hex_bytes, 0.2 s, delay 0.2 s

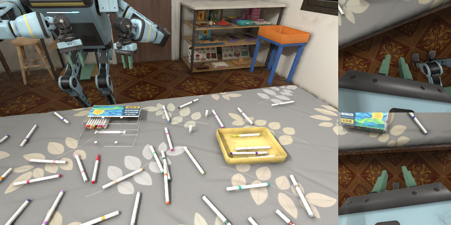R -483 368 976, 18 96 -23, -92 8 -39, 40. L -226 388 1013, 0 100 0, -94 0 35, 24. Base. Camera 993, 0 57 82, 100 0 0

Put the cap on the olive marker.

A0574480B8DA9C95DAA1CA2577773080780DB33D40800800800
